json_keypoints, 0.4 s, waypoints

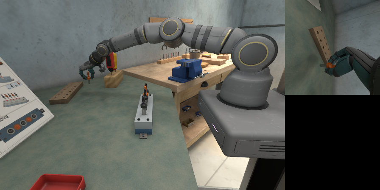R 723 -252 957, 20 -47 -86, 97 19 12, 16, tips 13 24 104, 20 51 105, 6 52 105. Base. Camera 343 479 1167, 10 -91 -39, -99 -10 -4
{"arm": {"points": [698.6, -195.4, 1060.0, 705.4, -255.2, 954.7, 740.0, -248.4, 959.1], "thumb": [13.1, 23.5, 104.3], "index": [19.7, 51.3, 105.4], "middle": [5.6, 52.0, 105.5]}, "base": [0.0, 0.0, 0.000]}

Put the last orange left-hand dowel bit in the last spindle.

{"arm": {"points": [701.0, -195.3, 1058.2, 714.5, -253.6, 953.6, 734.9, -249.6, 956.2], "thumb": [13.5, 30.2, 103.6], "index": [19.1, 48.3, 104.4], "middle": [5.3, 49.0, 104.5]}, "base": [-22.6, -28.6, 0.004]}
